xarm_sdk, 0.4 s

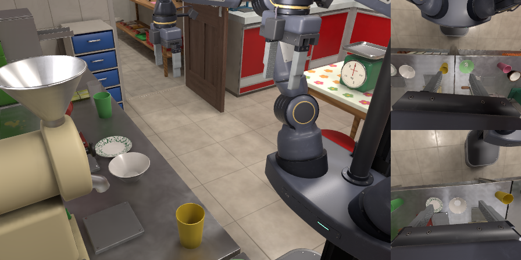R 386 -431 1211, 0 0 -100, 0 100 0, 110. L 330 -24 1306, 8 5 -99, 5 100 6, 66. Camera 778 409 1553, -43 -74 -52, -86 51 -1
right.set_servo_cartesian([386.4, -430.6, 1210.9, 179.9, -0.1, -180.0])
right.set_gripper_position(850)
left.set_servo_cartesian([329.8, -23.9, 1306.4, 176.6, 4.7, 176.6])
left.set_gripper_position(507)

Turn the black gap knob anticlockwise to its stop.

right.set_servo_cartesian([386.6, -430.9, 1210.7, 179.9, -0.1, -180.0])
left.set_servo_cartesian([398.1, -73.2, 1262.3, 162.9, 19.1, 163.1])
left.set_gripper_position(459)
